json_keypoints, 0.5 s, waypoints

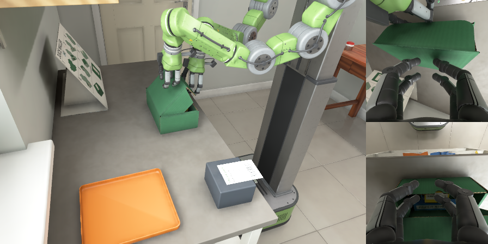R 448 -36 955, 17 0 -98, 1 100 0, 32, tips 18 -24 146, 18 24 147, -18 24 147, -18 -24 147. L 563 26 1044, 0 -34 -94, 1 94 -34, 24, tips 18 19 146, 18 -21 146, -18 -21 146, -18 20 146. Base. Camera 814 882 1506, -28 -75 -59, -94 33 3
{"right": {"points": [426.7, -36.1, 1072.7, 447.3, -61.9, 954.5, 447.8, -10.2, 954.6], "thumb": [18.2, -23.7, 146.4], "index": [18.4, 23.9, 146.9], "middle": [-18.4, 23.5, 146.7], "ring": [-18.4, -24.3, 147.0]}, "left": {"points": [562.1, 67.3, 1157.1, 562.8, 46.7, 1036.8, 562.3, 5.5, 1051.9], "thumb": [18.3, 19.1, 146.2], "index": [18.4, -20.8, 146.1], "middle": [-18.4, -20.8, 146.4], "ring": [-18.4, 20.0, 146.3]}, "base": [0.0, 0.0, 0.000]}

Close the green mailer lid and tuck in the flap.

{"right": {"points": [441.0, -36.7, 1074.1, 461.6, -62.9, 955.9, 462.0, -10.5, 956.0], "thumb": [18.3, -23.6, 146.5], "index": [18.4, 24.1, 146.9], "middle": [-18.4, 24.6, 146.7], "ring": [-18.4, -23.3, 146.0]}, "left": {"points": [565.0, 67.0, 1148.5, 565.3, 47.9, 1027.7, 565.1, 3.9, 1043.7], "thumb": [18.3, 21.5, 146.1], "index": [18.4, -20.9, 146.0], "middle": [-18.4, -20.9, 146.3], "ring": [-18.4, 19.8, 146.4]}, "base": [0.0, 0.2, 0.000]}
